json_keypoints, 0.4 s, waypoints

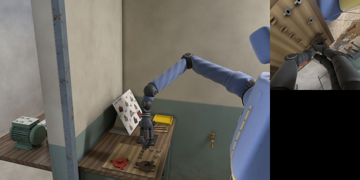R 670 -106 127, -13 41 -90, -76 54 36, 0, tips 0 -9 176, 15 9 178, -15 6 177. Base. Camera 295 1045 882, 35 -89 -30, -93 -37 1
{"arm": {"points": [686.5, -155.6, 234.9, 678.1, -111.6, 123.1, 662.9, -100.8, 130.3], "thumb": [0.0, -8.8, 176.2], "index": [15.2, 9.2, 177.9], "middle": [-15.2, 5.7, 177.3]}, "base": [0.0, 0.0, 0.000]}

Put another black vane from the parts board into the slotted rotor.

{"arm": {"points": [726.1, -291.2, 275.6, 717.5, -248.1, 163.5, 702.2, -237.3, 170.6], "thumb": [0.0, -6.4, 174.8], "index": [15.2, 5.8, 176.7], "middle": [-15.2, 4.6, 176.4]}}
